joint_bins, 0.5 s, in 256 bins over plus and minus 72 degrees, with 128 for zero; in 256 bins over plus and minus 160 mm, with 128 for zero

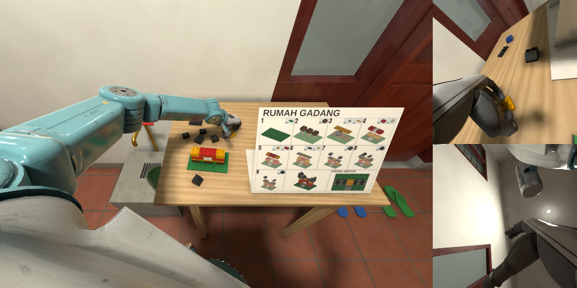R joints -11 15 23 140 -30 40 30, 376 -242 430, 90 21 38, -43 54 72, 96, tips 15 -12 123, 21 106 124, 4 106 125. L joints 74 33 -96 63 59 -29 32, 634 226 -1, 0 0 -100, -96 29 0, 16, tips 17 -25 107, 18 -67 108, 6 -44 67. Torso joints 280. Base. Head 29 52. Camera 145 36 586, 55 30 -78, 48 -88 0

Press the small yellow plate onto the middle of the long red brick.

128 128 128 128 128 128 128 255 128 128 128 128 128 128 128 128 128 132 135 131 143 119 117 142 2 129 124 127 129 132 126 128 128 126 128 128 128 128 128 128
